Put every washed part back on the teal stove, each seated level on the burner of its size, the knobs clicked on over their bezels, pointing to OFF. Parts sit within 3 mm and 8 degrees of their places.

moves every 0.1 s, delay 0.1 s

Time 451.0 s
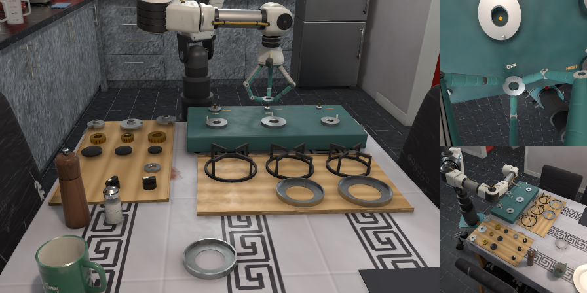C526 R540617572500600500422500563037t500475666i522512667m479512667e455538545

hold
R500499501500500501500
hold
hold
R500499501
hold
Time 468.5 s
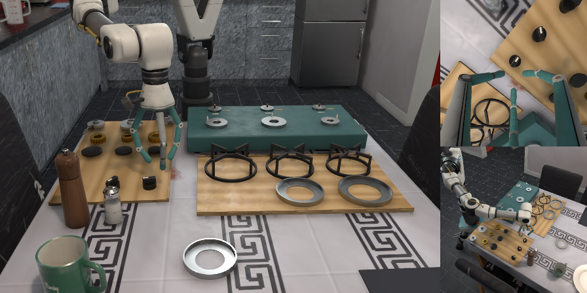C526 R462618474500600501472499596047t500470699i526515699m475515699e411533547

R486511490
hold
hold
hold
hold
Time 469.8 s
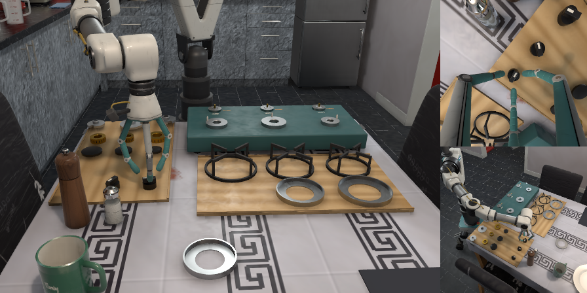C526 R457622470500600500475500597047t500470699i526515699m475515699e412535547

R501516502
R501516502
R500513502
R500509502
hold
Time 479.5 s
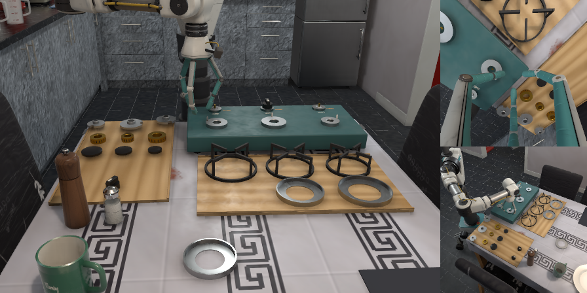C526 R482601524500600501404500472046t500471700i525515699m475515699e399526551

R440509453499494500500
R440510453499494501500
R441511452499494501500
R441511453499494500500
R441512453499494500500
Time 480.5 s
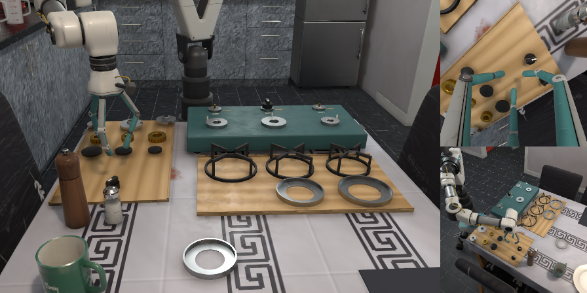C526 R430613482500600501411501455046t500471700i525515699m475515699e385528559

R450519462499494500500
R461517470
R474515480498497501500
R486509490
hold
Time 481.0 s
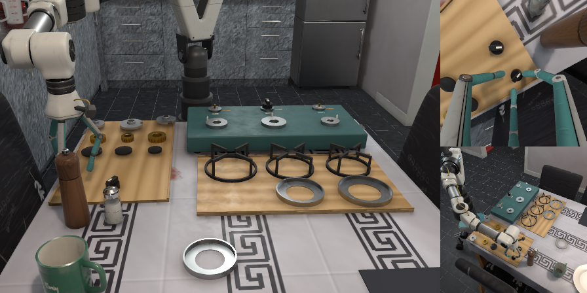C526 R412621467501600501414501450046t500471700i525515699m475515699e393532555

hold
hold
R501499502500500500500
hold
hold
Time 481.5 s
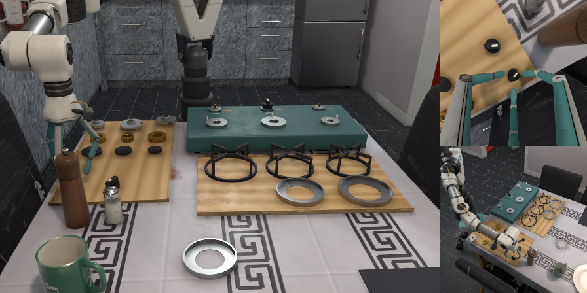C526 R412622466500600500414500449046t500471700i525515699m475515699e394533554

hold
R500504502500505500500
R501510502500509500500
R501515502500509500500
R501515502500507500500
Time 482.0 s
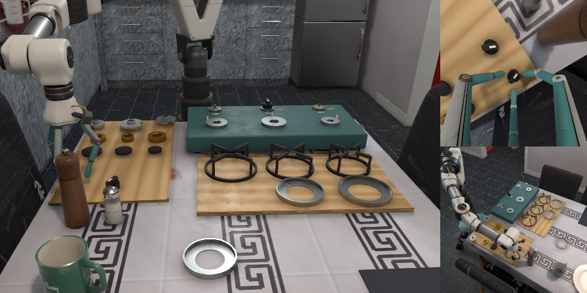C526 R412624466500600500411500455046t500471700i525515699m475515699e395534554

R501512502
R501508502
R501504502
hold
hold
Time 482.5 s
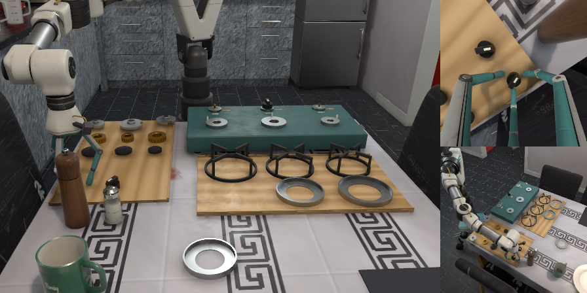C526 R412629466500600500409500459046t500471700i525515699m475515699e396536553

hold
hold
hold
R500497503
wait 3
Rt500503500i499498500m501499500
Rt500505500i497497500m503498500
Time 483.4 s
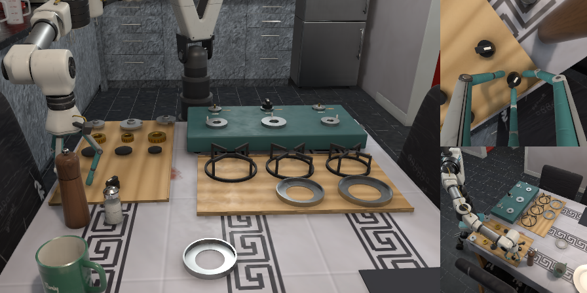C526 R412629467500600500409500459046t500471700i525515699m475515699e396536554

Rt500505500
Rt500505500i496498500m503498500
Rt500505500i496498500m503498500
Rt500505500m503498500
Rt500505500i496498500m503498500
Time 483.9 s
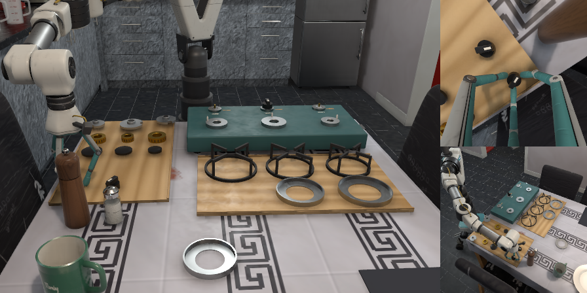C526 R412629467500600500409500459033t500479700i520512699m479512699e396536554

Rt500501500i501500500m503498500
Rt500505498i494496498m506497498
Rt500516494i480488493m519489493
Rt500525490i468482486m530483487
Rt500519493i475485490m523486491
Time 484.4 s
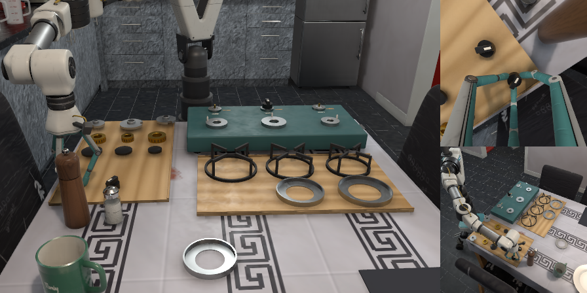C526 R412629467500600500409500458028t500483699i518511699m482511699e396536554

R501496503m523485491
R503489506i476484490m523484490
R507480510499501500500t500518494i475483490m524484490
R517472522499502500500
R528468534500503500500t500520493i474482488m526484489
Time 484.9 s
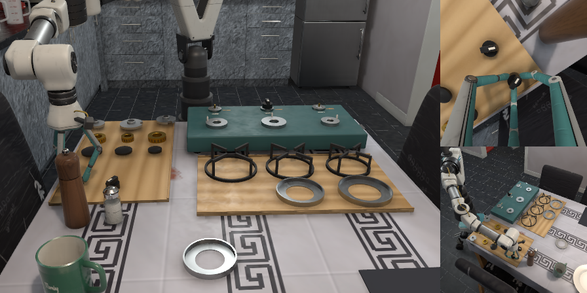C526 R413626468500600500409500459027t500483698i518512699m482511699e394535555

R537469546500504500500i473482488m527483489
R543471554501505500500t500522492i471481487m529482487
R546475558501506500500t500525491i468479485m532480485
R548478560501506499500t500526490i466478483m533479484
R549481560501506499500
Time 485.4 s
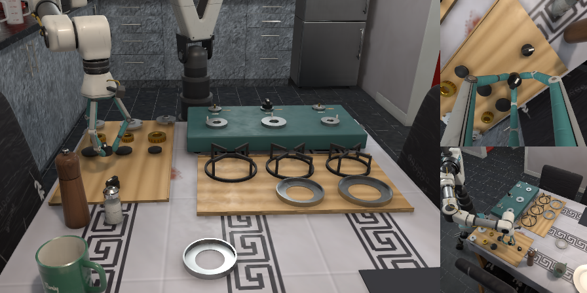C526 R430614488500600499406499465026t500483698i518511699m482512698e381528562

R550483561501506499500e493494505
R550485561501506500500e497494502
R549486561501506500500
R549488561501506500500
R549489562501506500500
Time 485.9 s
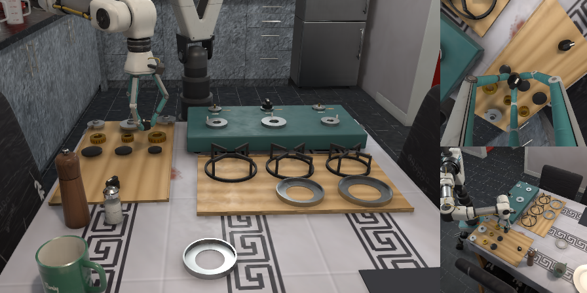C526 R451607514500600499403499474026t500483698i517511699m482511698e377526565

R550491562501506500500
R550492562501506499500
R550493561501506499500
R550494561501506499500e528502481
R550496561501506500500
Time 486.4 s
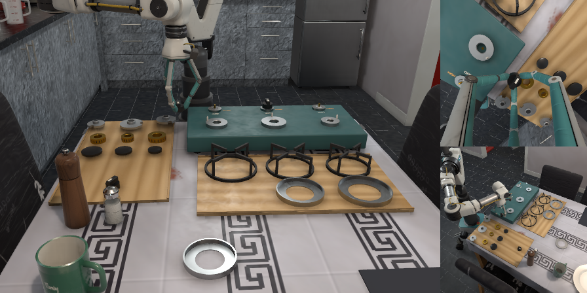C526 R472604540500600499402500483026t500483698i517511699m482511698e384527560

R549498561501506500500
R546501558501506500500t500525491i467477484m533478484
R542505553501506500500
R533509542
R523511529500503500500e527508491
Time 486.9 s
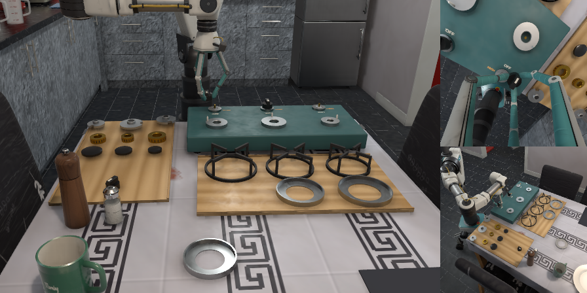C526 R492605564500600500400500491026t500483698i518511699m483511698e403529550

R512509516e512503496
hold
R501500503
R500499502501500499500
hold
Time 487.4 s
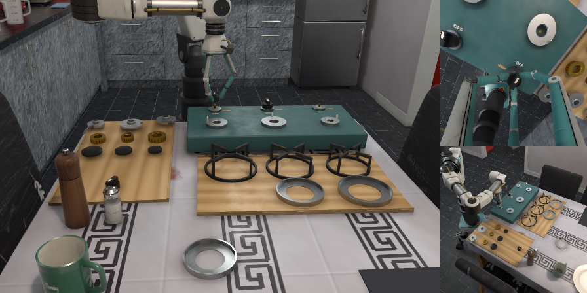C526 R496608570500600499400500493026t500483698i518511699m483511698e411531547

Ri467477483m532477484
hold
hold
hold
R500499500
hold
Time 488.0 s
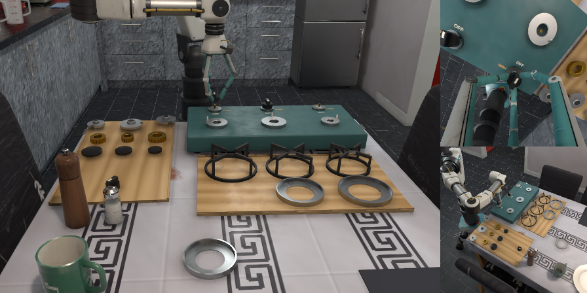C526 R496608570500600500400500493026t500483698i518511698m482511698e411531547

hold
hold
R502503501499498500500
R502507501499496500500
R502510501
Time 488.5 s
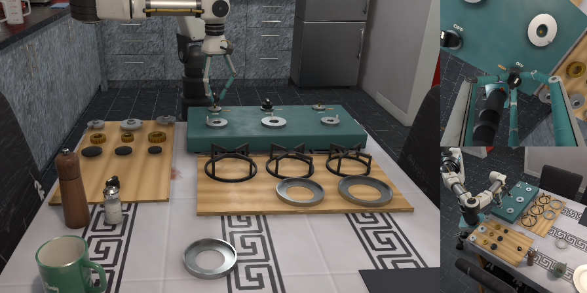C526 R496609570500600500400500492026t500483698i518511698m482511698e410531547

R501511501
R501511502
R500511502
R501511501
R501511501
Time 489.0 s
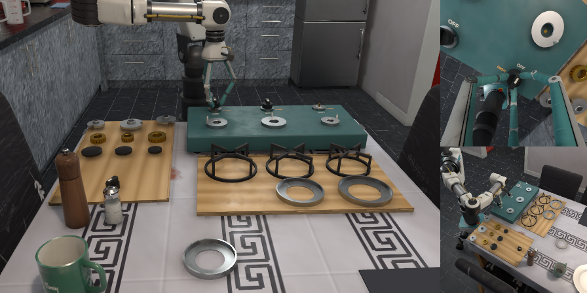C526 R496614570500600500401500490026t500483698i517511698m482511698e411533547

R501510501
R501511501
R501511501t500527489i467480485m533480485
R501509501
R501505501
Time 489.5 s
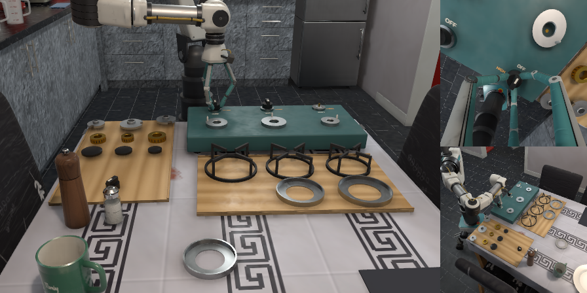C526 R497615570501600499401501490026t500484698i517512698m483512698e411534547

R500501501
R500498501
R500495501
R500495501500500500500
hold
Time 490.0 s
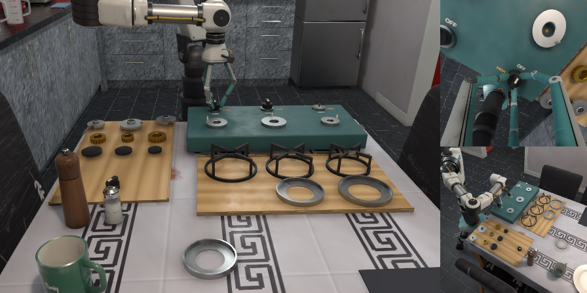C526 R496615570500600500401500490026t500483698i517512698m483511698e412534547

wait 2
R501497501t500514496i483489494m517490494
R501498501t500500499i500500501m501500500
R501499501t500499500i501500500m499500500
R501498501t500499500i501501500m499500500
R500489501t500499500i501500499m499500500
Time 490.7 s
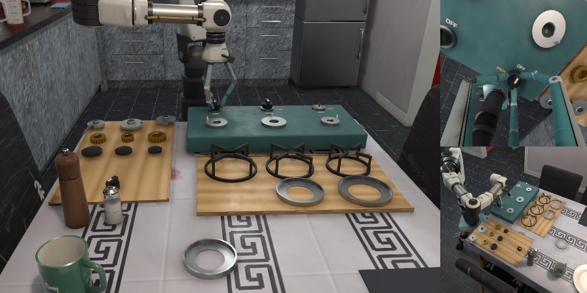C526 R497614570500600500401500490030t500481698i518513699m480513699e412534547

R499478500t500498500i502501500m499501500
R493470491500502500500t500491500i506502500m495503500
R486468479500504500500t500491501i506502501m494503500
R475474461500507500500m496501501
R466480446500509500500
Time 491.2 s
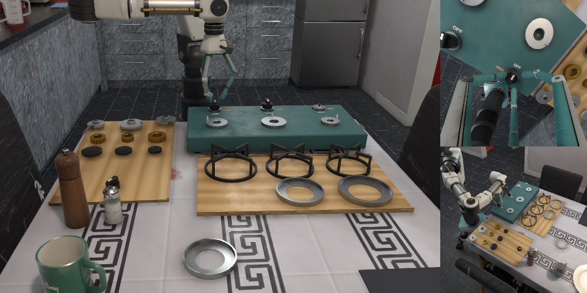C526 R495606566500600500400500492044t500473699i524515699m475515699e408531548

R459489437500510501500m501499500e456489519
R457494433500510501500e461491519
R457499432500511500500t500499500e467493518
R457502432499511500500
R457505432499511500500
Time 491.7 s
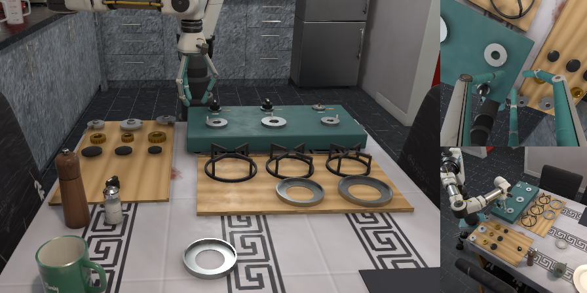C526 R479601540500600501400500506046t500471699i525515699m475515699e391526555

R457508432499511500500
R458509433499511500500
R457511433499511501500
R458512433499511501500
R458514433499511501500
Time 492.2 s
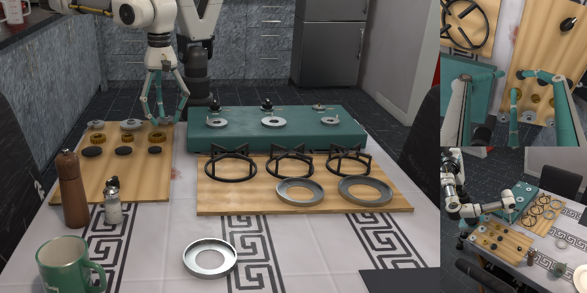C526 R460605510500600501403500522046t500470699i525515699m475515699e386527559

R458517434498511500500
R459519435498510500500
R461522439498510500500
R465524444498509501500
R473524458498507501500
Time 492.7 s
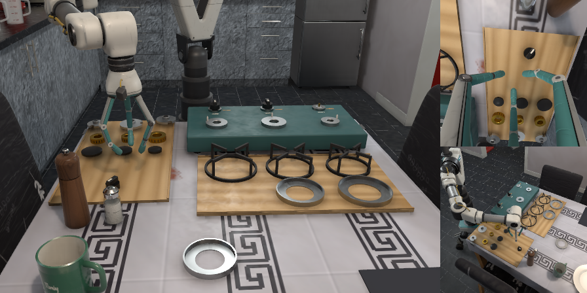C526 R442613481500600501407500537046t500470699i525515699m475515699e392530555

R483522473498505501500
R491514487
R497506495
hold
hold
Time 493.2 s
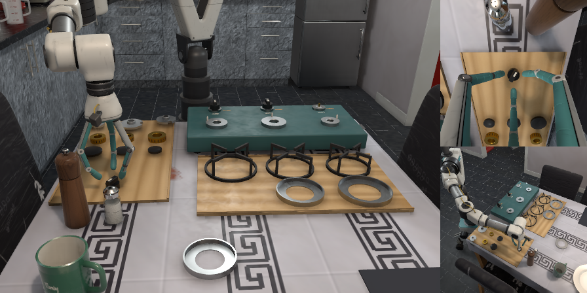C526 R434622468500600500410500544046t500470699i525515699m475515699e401534551

hold
hold
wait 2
R501497503
hold
hold
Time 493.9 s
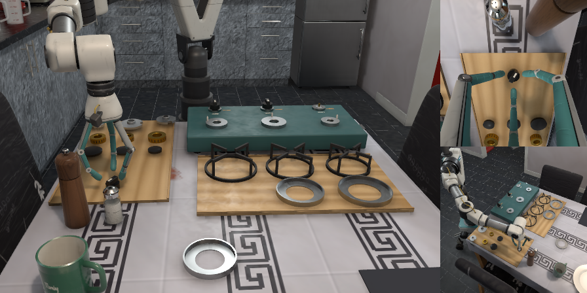C526 R434622468500600500410500544046t500470699i525515699m475515699e401534551

R501498502
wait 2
R500505501
R500511501
R500516501
R501516502
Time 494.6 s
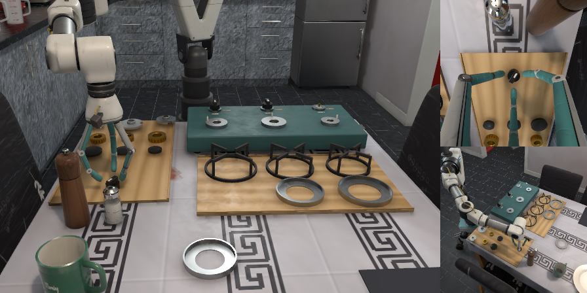C526 R434623468500600500410500544046t500470699i525515699m475515699e401535551

R500512502
R500509502500500500500
hold
hold
hold
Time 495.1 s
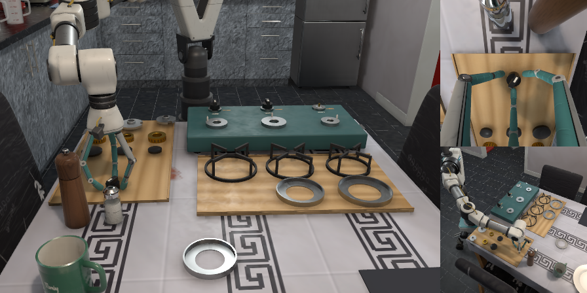C526 R434629468500600500410500544046t500470699i525515699m475515699e403537551

hold
Rt500504500i496497500m504498500
hold
Rt500504500m504498500
Rt500504500i496498500m504498500
Rt500504500i496498500m504498500
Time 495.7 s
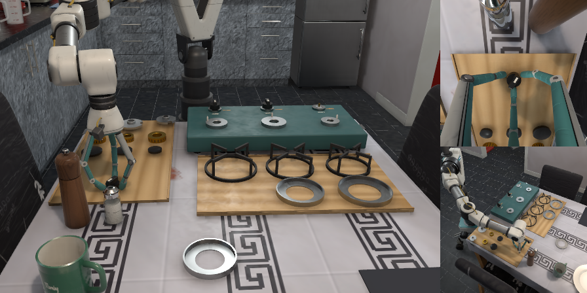C526 R434629468500600500410500544037t500475699i521512699m479513699e403537551

Rt500504500i496498500m504498500
Rt500504500i496498500m504498500
Rt500500501i499500500m500499500
Rt500510497i487492495m513492495
Rt500521492i474485489m526485489
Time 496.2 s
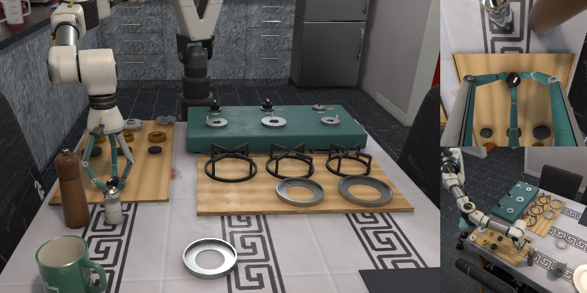C526 R434629468500600500410500544031t500478700i518511700m481511700e403537551

Rt500529488i465480483m536480483
Rt500527489i466479483
R503494504t500525490m534478483
R507486507500499500500e499493500
R518477514500498500500
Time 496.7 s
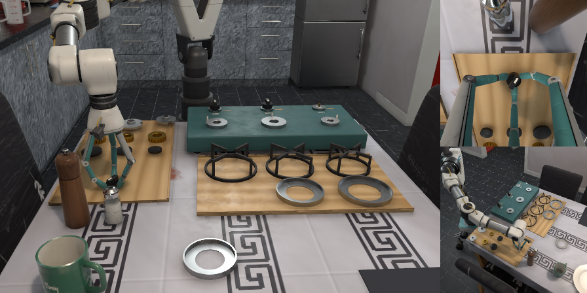C526 R435629468500600500410500544026t500481698i516511699m484511699e403537551

R532471524500497500500
R547471535500496500500
R557474542500495500500
R562477545500494500500
R564480547501493500500
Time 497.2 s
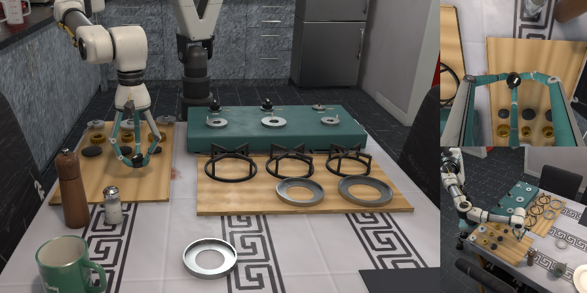C526 R451618480500600499408500539026t500481698i516510699m484511699e398532552

R565482547501493500500
R565483548501493500500
R566485548501494500500e524497490
R566486548501494500500e528496489
R566488548501494499500
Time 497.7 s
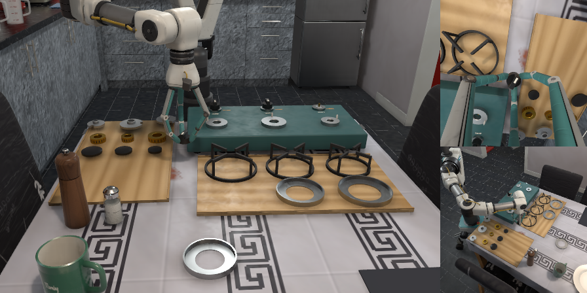C526 R479611500499600499405500530026t500481698i516510699m484511699e404530549

R565489548501494499500
R565489548500494500500
R566490548500493500500
R566491548500493500500
R566492548501493499500t500525491i466478483m533477483
